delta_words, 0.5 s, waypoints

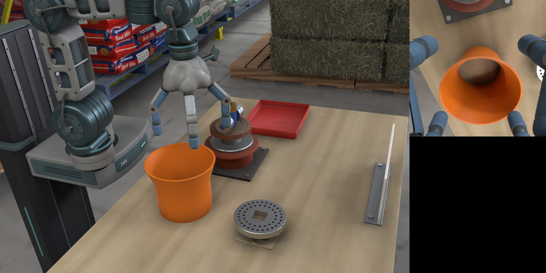R -62 419 812, 0 100 0, 8 0 -100, 131, tips 0 -74 157, 76 0 157, 0 76 157, -77 0 158. Base. Camera 605, -4 48 87, 100 8 0

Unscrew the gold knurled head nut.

R right 60 up 37 away 89 cw 46 close 44t500523500i477500500m500476500r522500500 B500500500
